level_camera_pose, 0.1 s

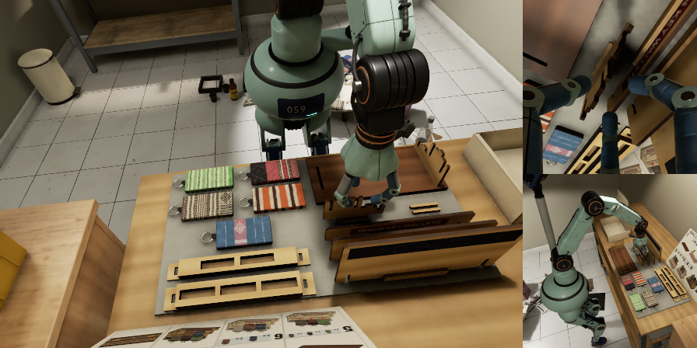R 150 501 358, 0 100 -1, 8 -1 -100, 42, tips 0 -29 146, 25 15 146, -25 15 146. Base. Camera 612, -6 76 64, 100 8 0
R537625340500600499508499400042t500500500i500500500m500500500 B500500500

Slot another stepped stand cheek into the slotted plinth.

R538626340500600499509499400035t500504500i496498500m504498500
